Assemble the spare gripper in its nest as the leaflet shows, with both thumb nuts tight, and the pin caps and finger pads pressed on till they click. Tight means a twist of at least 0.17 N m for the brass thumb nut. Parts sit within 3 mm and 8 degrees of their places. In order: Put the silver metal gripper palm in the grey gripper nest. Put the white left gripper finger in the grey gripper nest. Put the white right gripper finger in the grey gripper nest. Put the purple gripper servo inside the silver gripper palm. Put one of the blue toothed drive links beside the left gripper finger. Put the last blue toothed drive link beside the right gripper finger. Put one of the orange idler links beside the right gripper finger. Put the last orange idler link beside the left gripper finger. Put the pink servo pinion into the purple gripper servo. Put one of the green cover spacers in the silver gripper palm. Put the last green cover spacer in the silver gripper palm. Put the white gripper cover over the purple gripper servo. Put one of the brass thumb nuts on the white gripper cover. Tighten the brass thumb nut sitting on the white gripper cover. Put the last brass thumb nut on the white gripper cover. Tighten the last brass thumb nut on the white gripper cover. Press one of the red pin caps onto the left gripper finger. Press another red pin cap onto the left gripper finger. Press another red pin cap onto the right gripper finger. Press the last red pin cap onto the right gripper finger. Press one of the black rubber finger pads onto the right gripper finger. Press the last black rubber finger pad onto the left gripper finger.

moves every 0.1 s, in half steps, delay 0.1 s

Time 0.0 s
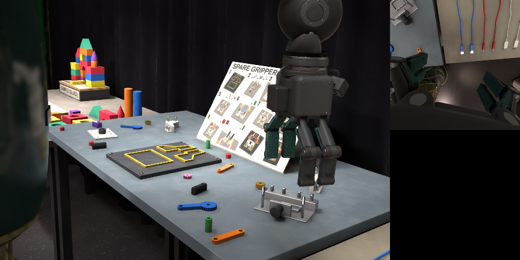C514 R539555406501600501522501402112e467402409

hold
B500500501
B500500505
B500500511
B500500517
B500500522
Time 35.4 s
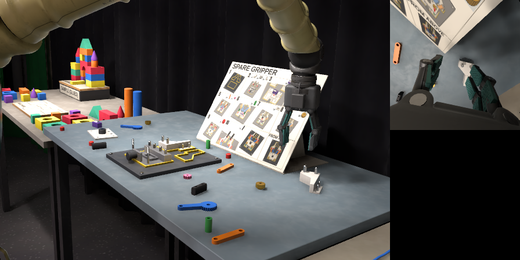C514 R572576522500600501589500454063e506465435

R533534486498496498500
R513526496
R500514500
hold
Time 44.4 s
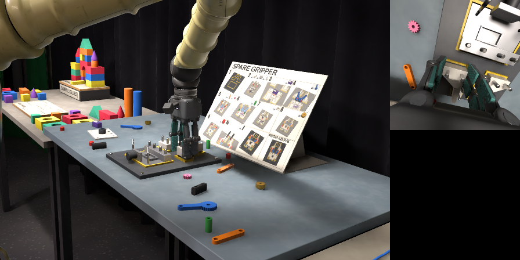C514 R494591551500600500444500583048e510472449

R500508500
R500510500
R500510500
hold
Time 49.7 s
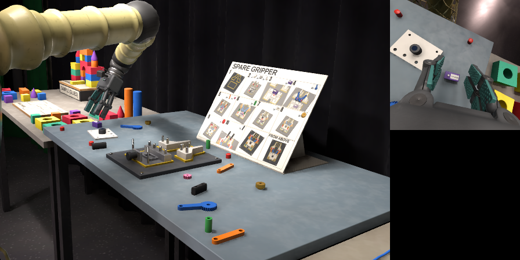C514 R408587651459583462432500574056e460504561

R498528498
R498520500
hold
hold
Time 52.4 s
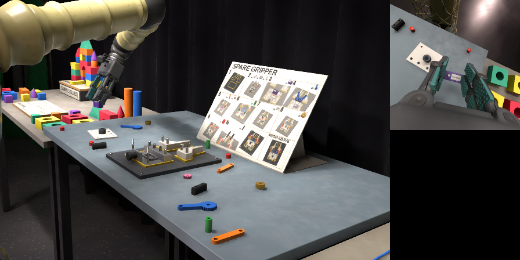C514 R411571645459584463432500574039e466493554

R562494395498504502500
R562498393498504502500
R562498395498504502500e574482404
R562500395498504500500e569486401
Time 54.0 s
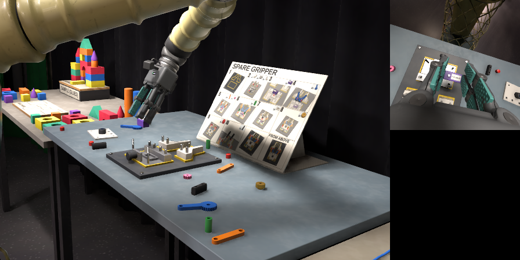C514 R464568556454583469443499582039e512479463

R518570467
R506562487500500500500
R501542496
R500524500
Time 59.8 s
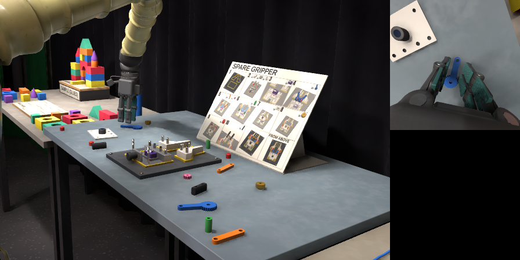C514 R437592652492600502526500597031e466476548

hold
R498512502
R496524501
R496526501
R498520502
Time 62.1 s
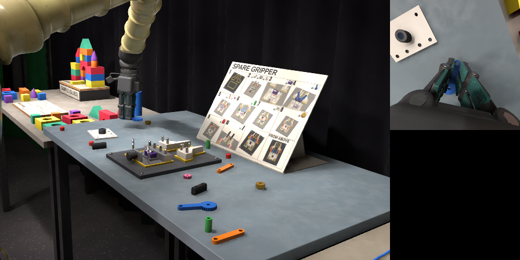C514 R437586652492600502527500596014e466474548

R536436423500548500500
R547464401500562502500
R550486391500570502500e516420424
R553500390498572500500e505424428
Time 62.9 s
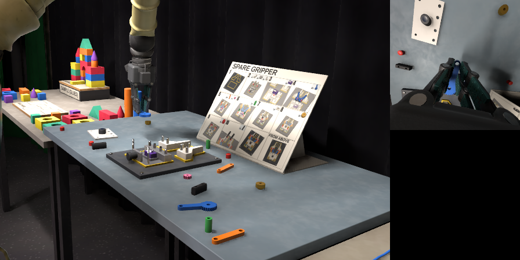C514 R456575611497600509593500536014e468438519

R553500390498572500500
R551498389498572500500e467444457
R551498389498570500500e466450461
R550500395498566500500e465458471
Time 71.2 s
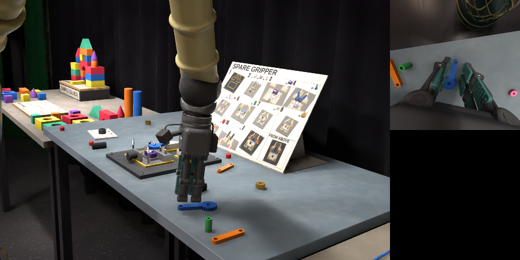C514 R498592472491600499484499599030e480438406

hold
hold
R502512498
R505524497498500500500
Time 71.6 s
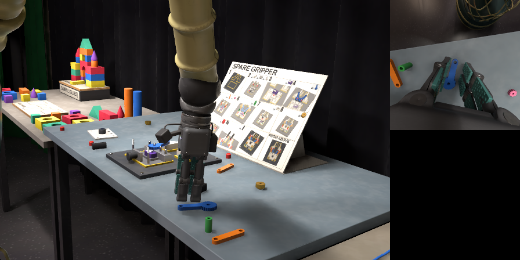C514 R498592472491600499484499599030e480438406

R504526499
R502520500
R498510500
hold
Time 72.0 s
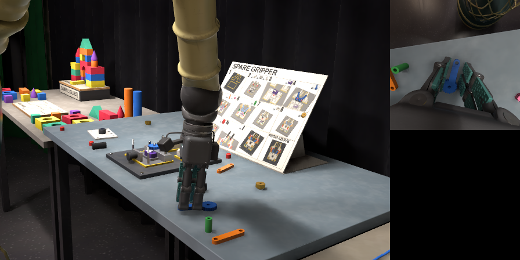C514 R499597472491600498484500599030e483440409

hold
R500500502500500500491
hold
R500500500
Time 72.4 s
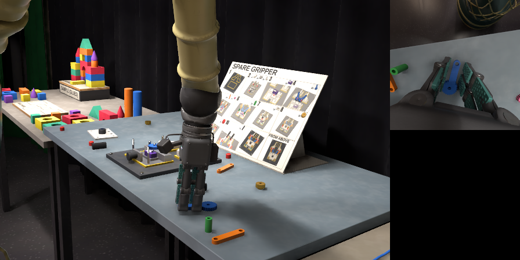C514 R499598472491600499484500599029e484440410

hold
R500498500500500498479
hold
R498498502500500500500
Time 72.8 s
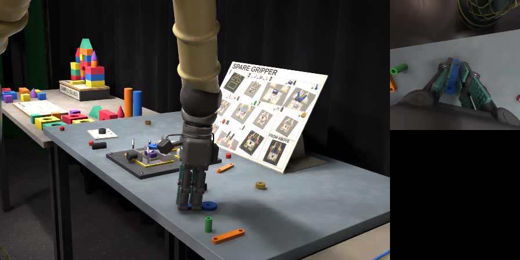C514 R499598472492600499484500599015e484440410

hold
R500500500
R500500500
hold
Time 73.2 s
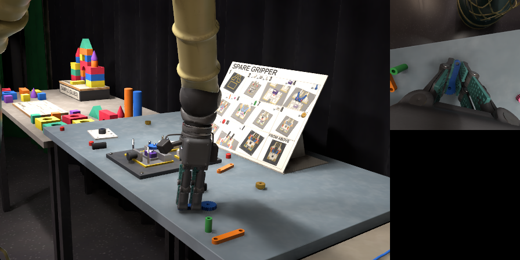C514 R499598472492600499484500599014e484440410

hold
R500482500
R500462500e476484477
R498432502e456472462
R497410508500506500500e440460459
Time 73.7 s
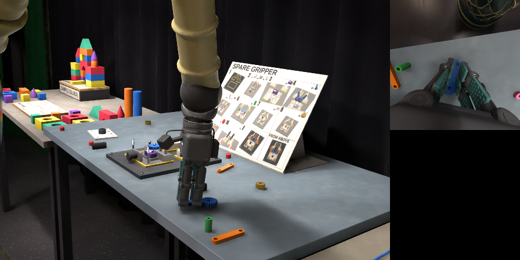C514 R499594472492600499484500599014e481438407

R495408528498528500500e445452488
R491422547498550500500e459448525
R491452561500564502500e479450559
R490478565500570502500e494458580
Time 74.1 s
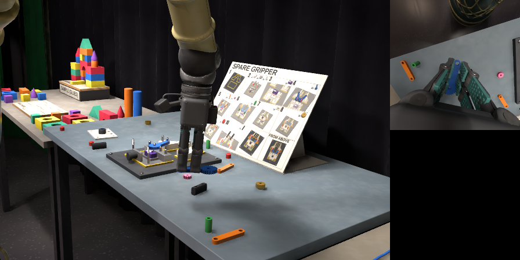C514 R498575477493600500504500600014e470428405

R490494567500572500500
R490500567502572500500
R490500567502572500500
R490500567502572498500
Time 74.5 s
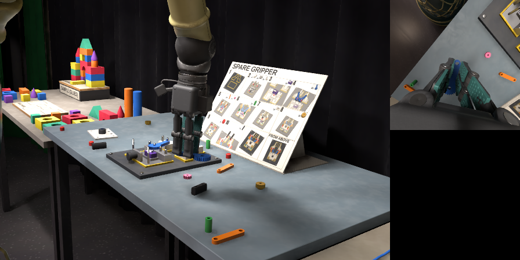C514 R496573491493600504555501584014e468418425

R492500568500572498500
R492500568500572500500
R490500567502574500500
R490500567502574498500
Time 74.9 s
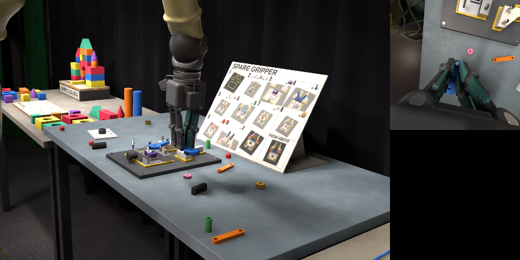C514 R494573506496600507590500544014e464412450

R492500568502572498500
R492500568500572500500
R492500566500572500500
R490500565502572500500
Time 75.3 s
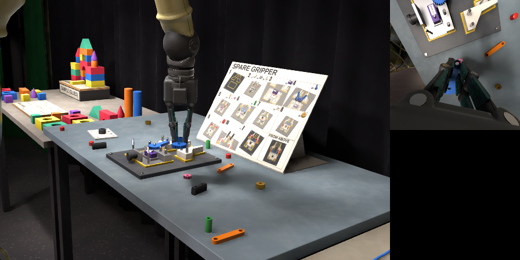C514 R492573521501600508599500490014e456408473

R490498565502572498500
R492498566500570498500
R490500565500570500500
R490502565500570500500
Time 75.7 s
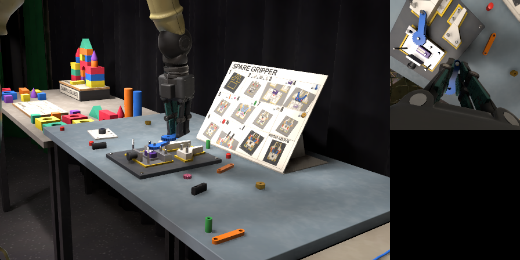C514 R490572535506600507580500440014e445408495

R491508561502568500500
R492514555502562498500
R494528544500548498500
R497538530500532500500
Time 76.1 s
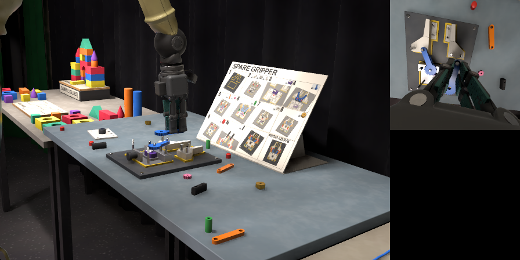C514 R487574549508600504540500408014e433412515

R499534514502516500500
R501522504
R498510500500500500500
R498502500
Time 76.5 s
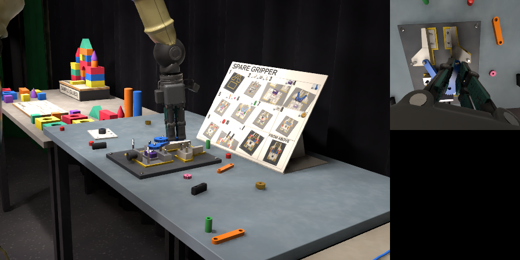C514 R487581553509600503525501403014e433418523

hold
R500500500
hold
hold
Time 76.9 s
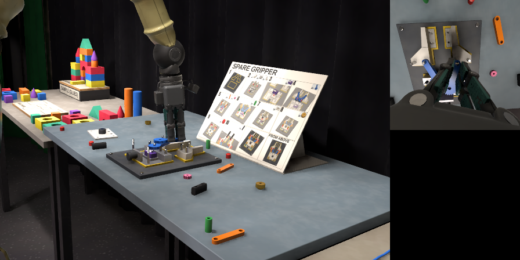C514 R487582553509600503526500403014e433418524

hold
R500502500500502500500
R502504498
R502506498502502498500
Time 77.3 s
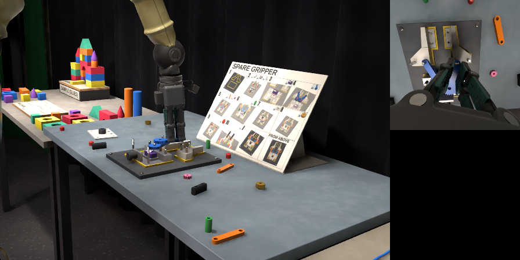C514 R487582553509600503525500403014e433418524

R502508500
R500508500
R500508500
R498510500
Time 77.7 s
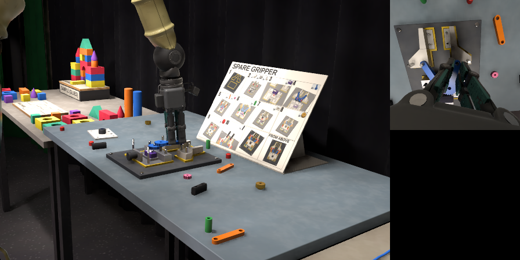C514 R487583553510599504524501403014e435419524

R498510500
R500512500
R500510500
R500508500
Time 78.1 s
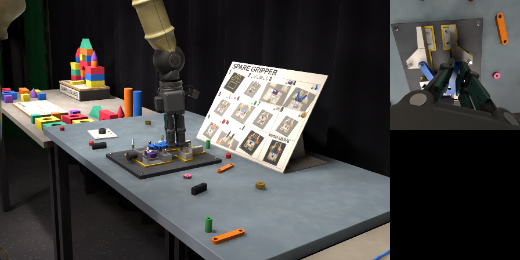C514 R487586553509599504524501403014e436421525

R500508500
R500508500
R500510500
hold
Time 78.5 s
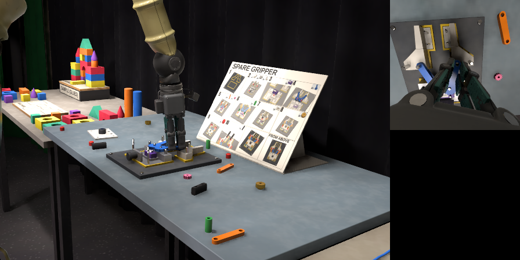C514 R487588553509599504524501403014e438422526

hold
R500502500
hold
hold
R500500500
R500500500500500500500
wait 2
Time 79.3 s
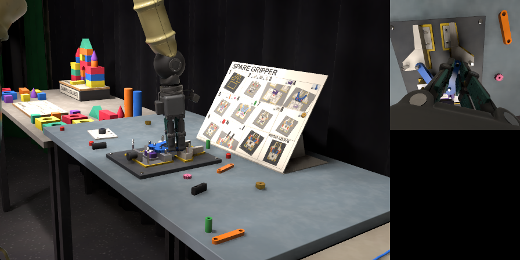C514 R487589553509600503524501403014e438422526

R500500500500500500510
hold
R500494500
R500482500
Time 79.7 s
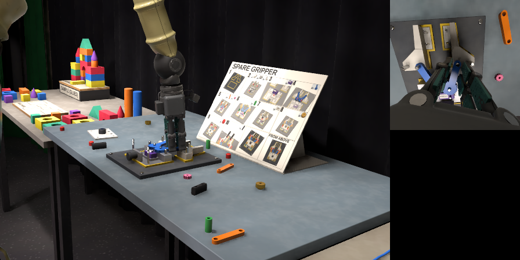C514 R487588553509600503524501403024e438422526

R502464498500502500500
R509444494500508500500
R531436485500520502518
R565450469499542504500
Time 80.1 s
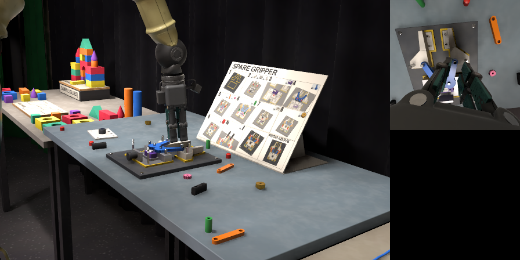C514 R489579552509600503520501402024e434418523

R593472458499560506540
R606490454499566508500
R606502454501568508523
R602514455501566506500
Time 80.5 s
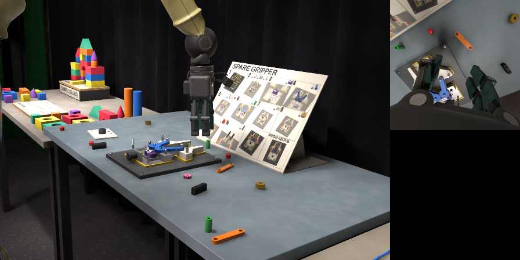C514 R509574543504600500476501403068e436419523

R589532459501558504517
R562560473502540502500
R535576486500522500500
R513572494500508498500
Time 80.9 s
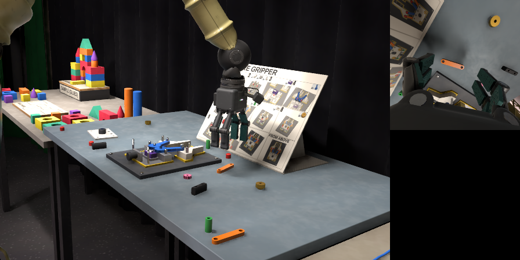C514 R526583536499600501442500419093e451430525

R502556500500502498500
R498534500
R498518500
R498506502
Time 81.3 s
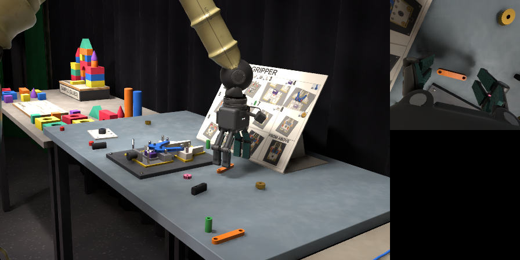C514 R527594535500600501440500420093e459437527

R498502502
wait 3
R498500500
hold
R500500500
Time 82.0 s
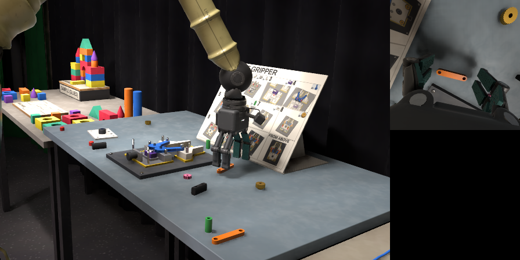C514 R527595535500600501440501420093e460438527

hold
hold
R500510502
R499520504500500498500
R499522504
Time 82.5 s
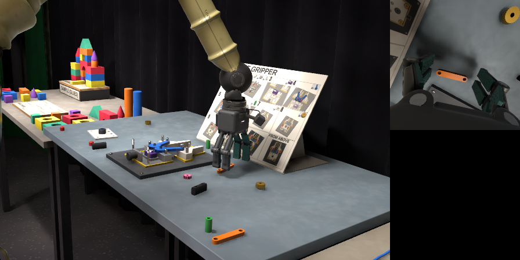C514 R527596536500600501440501420093e460438527

R500516500
R500508500
R500502500
hold
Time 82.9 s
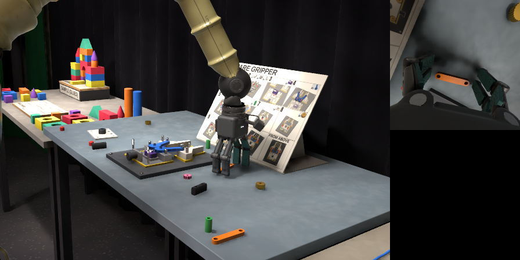C514 R527599536501600501440501420093e462441527

R500500500500500500490
hold
hold
hold
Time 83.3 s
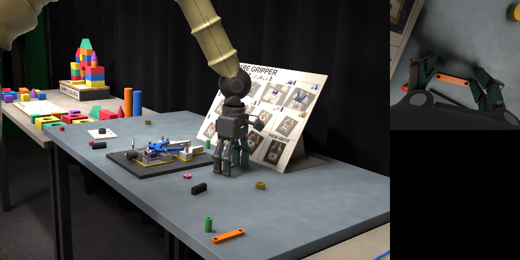C514 R527599536501600501440501420083e462441527

R500498500500498500460
R500498500500498500460
R500498500500500500460
R498500500500502500490
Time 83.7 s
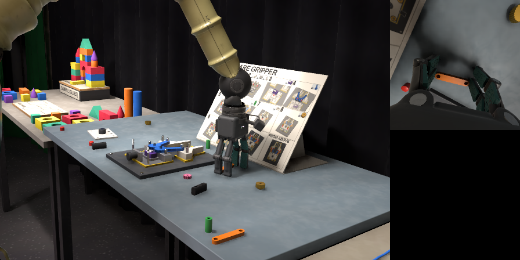C514 R527599536501600501441501419076e462441527

R498500500500500500490
R500500500500500500490
hold
hold
hold
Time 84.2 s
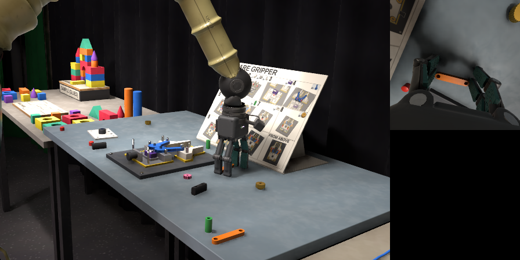C514 R527599536501600501440501420076e462441527

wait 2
R498484500
R498464500
R498432500
R490410500500504500500
